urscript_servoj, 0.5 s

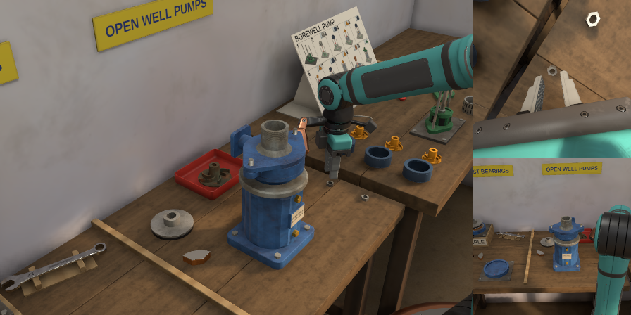R joints 39 -8 126 0 61 -66, 425 -299 786, 0 0 -100, -44 90 0, 28. Camera 348 779 1480, 25 -81 -53, -96 -29 -1
servoj([0.6865, -0.1337, 2.2060, -0.0023, 1.0654, -1.1437])
rq_move(191)

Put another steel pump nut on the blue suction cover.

servoj([0.6875, -0.1260, 2.2204, -0.0010, 1.0454, -1.1450])
